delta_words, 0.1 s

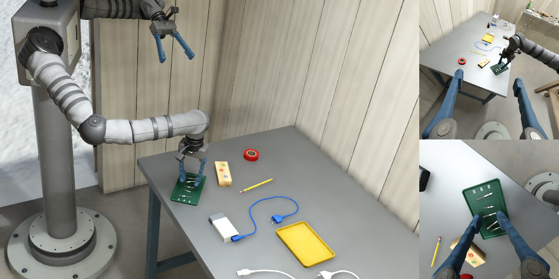R 49 1142 1413, 0 100 0, -94 0 33, 38. L -39 833 1778, 48 55 -69, -77 -11 -62, 124. Camera 1189, 6 56 83, 99 -11 0

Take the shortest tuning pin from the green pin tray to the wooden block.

R left 6 down 18 near 18 tipaway 0 L right 0
